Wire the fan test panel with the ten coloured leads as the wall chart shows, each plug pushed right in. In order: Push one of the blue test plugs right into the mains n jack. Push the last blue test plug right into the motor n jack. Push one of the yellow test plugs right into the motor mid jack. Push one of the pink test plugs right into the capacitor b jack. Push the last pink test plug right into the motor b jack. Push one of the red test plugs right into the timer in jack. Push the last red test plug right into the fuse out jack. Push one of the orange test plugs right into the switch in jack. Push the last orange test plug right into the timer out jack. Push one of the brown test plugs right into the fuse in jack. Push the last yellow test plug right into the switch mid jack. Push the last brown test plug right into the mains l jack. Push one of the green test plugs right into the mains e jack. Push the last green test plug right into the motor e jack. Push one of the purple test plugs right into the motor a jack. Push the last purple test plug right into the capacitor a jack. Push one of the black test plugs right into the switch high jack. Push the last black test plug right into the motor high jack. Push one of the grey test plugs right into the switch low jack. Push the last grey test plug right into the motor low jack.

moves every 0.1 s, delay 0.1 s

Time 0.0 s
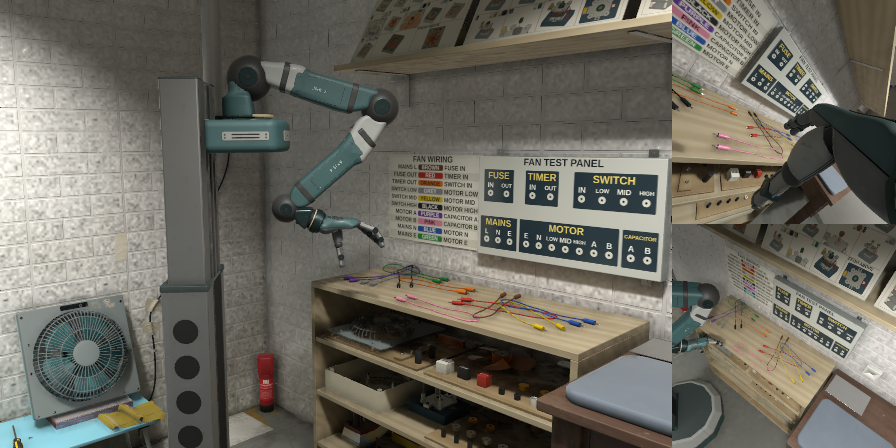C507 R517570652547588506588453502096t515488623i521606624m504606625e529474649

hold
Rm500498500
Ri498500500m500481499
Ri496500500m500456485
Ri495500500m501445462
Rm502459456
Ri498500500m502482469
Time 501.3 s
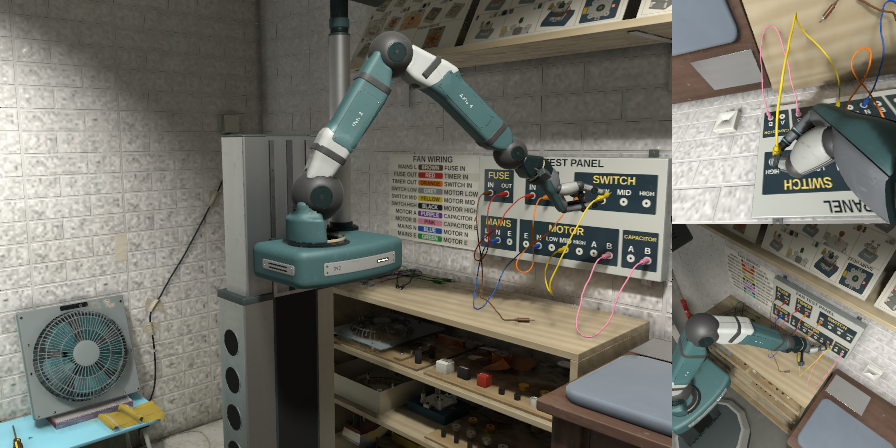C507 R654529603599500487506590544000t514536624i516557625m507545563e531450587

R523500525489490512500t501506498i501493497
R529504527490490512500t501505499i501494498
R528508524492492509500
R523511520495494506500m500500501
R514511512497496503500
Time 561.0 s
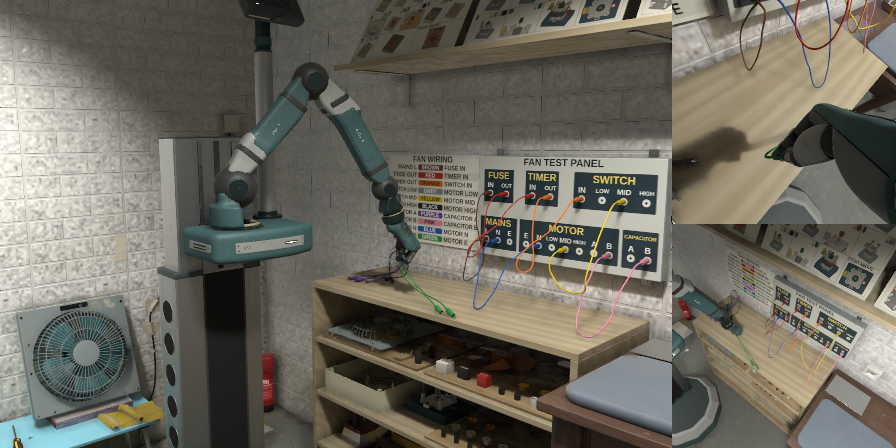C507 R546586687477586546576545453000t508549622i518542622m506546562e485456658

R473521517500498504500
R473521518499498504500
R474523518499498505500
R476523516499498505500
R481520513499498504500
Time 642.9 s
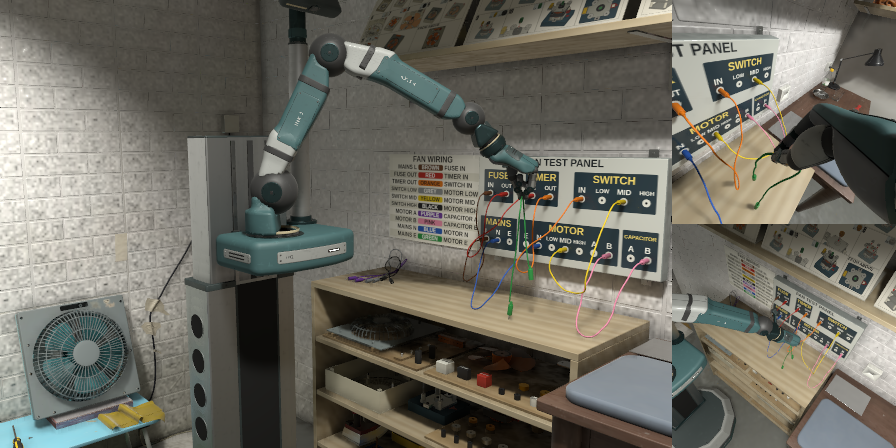C507 R613530620520589541584506446000t515542625i517551626m507545563e497446611

R471512521501497502500
R472514521501497503500
R472516521501497503500
R473518521502497503500
R473519520502498503500
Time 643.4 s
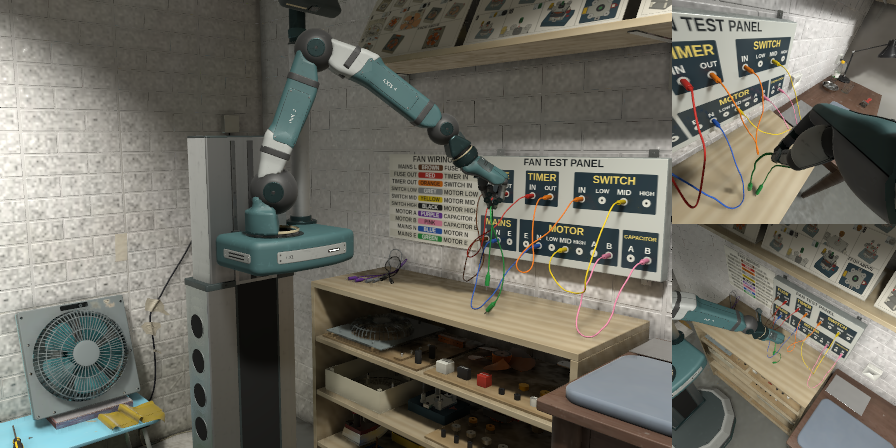C507 R598537631514589544586511451000t515542625i517551626m507545563e488443613

R474519519501498504500
R475521519501497504500
R476523519501498504500
R476524518502498504500
R477526517502498504500
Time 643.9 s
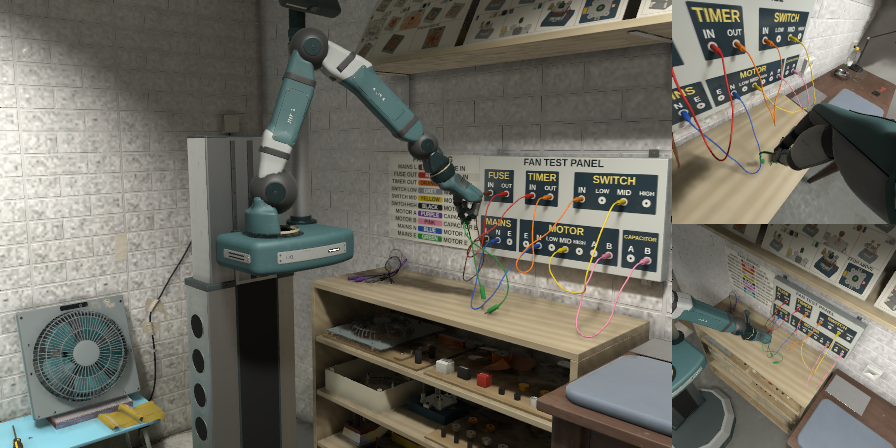C507 R583548641506588546588517455000t515542625i517551626m507545563e486442615

R479527516501498504500
R480528516501498504500
R480528515501499504500
R479529515501499505500
R481529515501498505500
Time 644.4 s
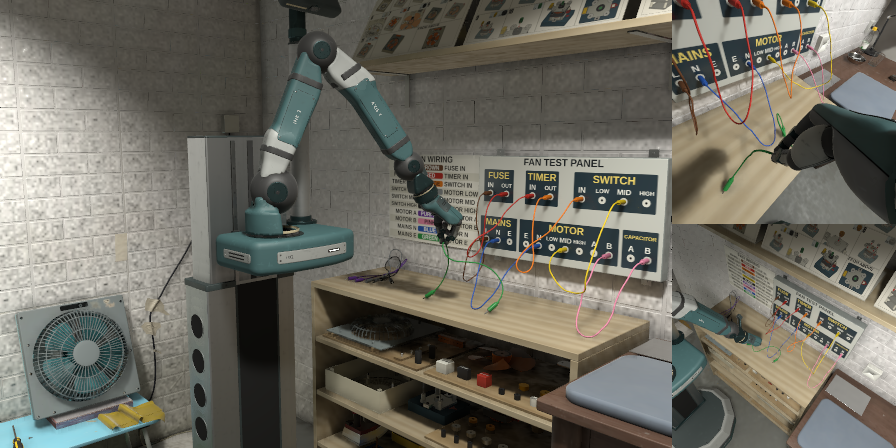C507 R572563649499587549587525458000t515542625i517551626m507545563e491444619

R482530514500498504500
R483531513500498504500
R483532513500498505500
R483532513500499505500
R483531512500499505500
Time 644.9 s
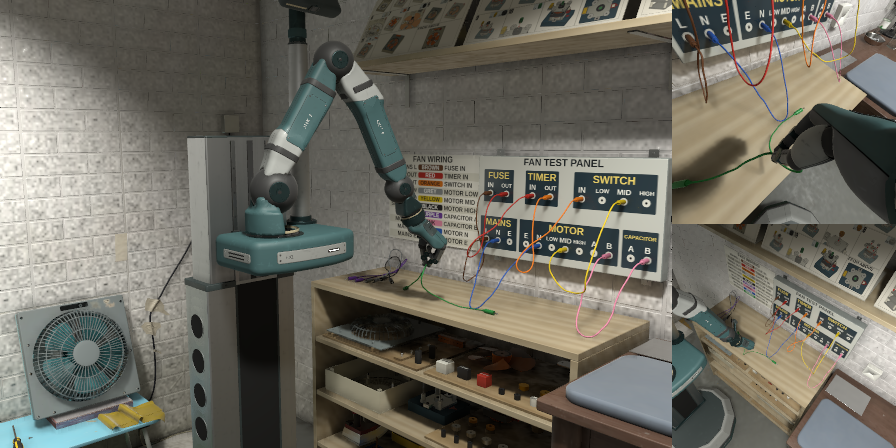C507 R562580656489587549586533461000t515542625i517551626m507545563e501449625

R483530513500498504500
R482530514500498504500
R480528515499497505500
R479526515499497505500
R481521513500498504500
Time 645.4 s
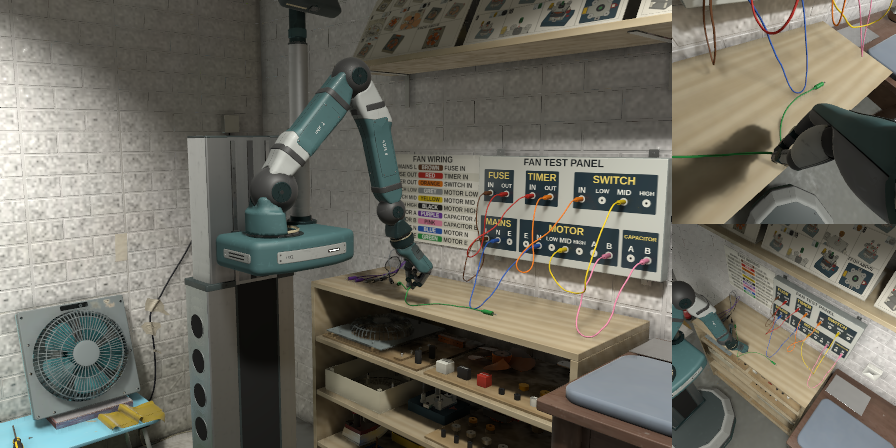C507 R552597664480586548584540464000t515542625i517551626m507545563e511458634

R485516511500499503500
R491509507500499502500
hold
R499500500
hold
